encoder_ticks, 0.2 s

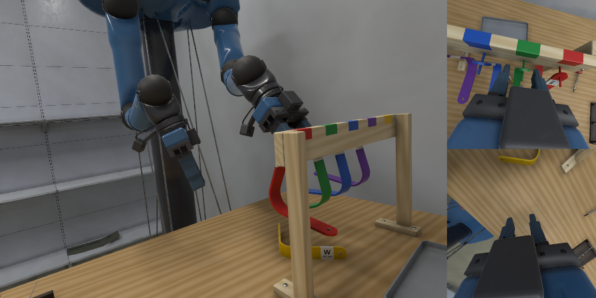R joints 12 -2 106 15 -91 -68, 475 -241 936, 27 21 -94, 83 -55 12, 34. L joints -36 40 48 -27 -54 43, 695 -131 999, 66 -3 -75, -4 -100 1, 48. Torso joints 804. Base. Camera 978 -547 1078, -78 61 -12, 62 78 -9
2187,2025,3253,2224,1017,1278,34,1638,2501,2598,1746,1428,2536,48,804,0,0,2048

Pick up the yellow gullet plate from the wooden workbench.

2176,2026,3254,2212,1018,1275,34,1635,2484,2632,1750,1411,2530,48,804,0,0,2048
